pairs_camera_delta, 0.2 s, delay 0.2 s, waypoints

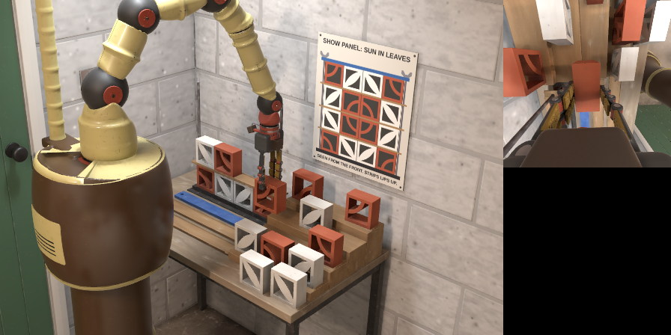R 56 46 2364, -1 91 41, -68 30 -67, 48. Base. Camera 1255, 1 -91 -41

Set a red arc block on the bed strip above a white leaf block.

position x=-29 y=-30 z=+37 rotation rx=+0.3 ry=-1.2 rz=-0.4 grip=-11 | base forward=+1 left=+0 turn_left=+0.0
